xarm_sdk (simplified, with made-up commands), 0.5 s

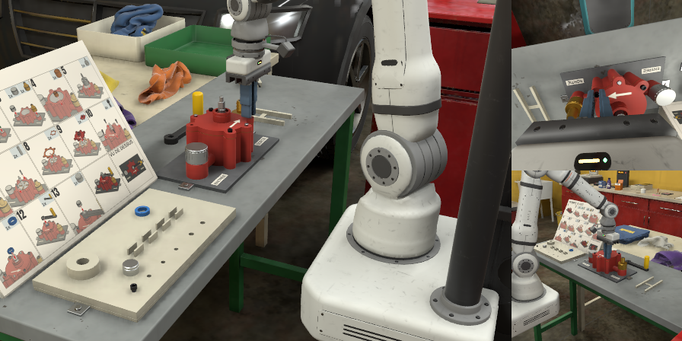R 416 -158 84, 0 1 -100, 7 100 0, 9. Camera -94 989 558, 35 -83 -44, -92 -40 1
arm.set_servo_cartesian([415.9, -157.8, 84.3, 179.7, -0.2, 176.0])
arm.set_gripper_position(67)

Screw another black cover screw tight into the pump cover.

arm.set_servo_cartesian([416.8, -158.5, 84.1, 179.7, -0.4, 180.2])
arm.set_gripper_position(144)
